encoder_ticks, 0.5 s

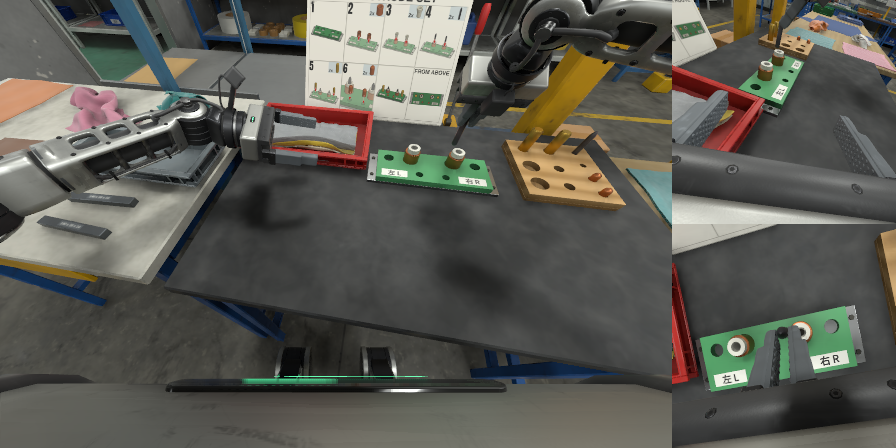R joints 104 53 -99 102 -106 76 61, 542 -265 959, 46 -8 -88, -17 -99 0, 11. L joints 68 46 -78 86 -27 46 -86, 504 51 938, 7 -98 -21, -100 -7 0, 110. Torso joints 342. Base. Head 0 55. Camera 112 0 1205, 57 0 -82, 0 -100 0
3231,2654,916,3210,842,2909,2744,11,2817,2569,1157,3031,1745,2570,1068,110,342,0,0,2048,2049,2673

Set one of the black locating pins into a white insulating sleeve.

3224,2531,915,3185,836,2924,2843,7,2816,2569,1157,3030,1745,2570,1067,110,343,0,0,2048,2048,2672
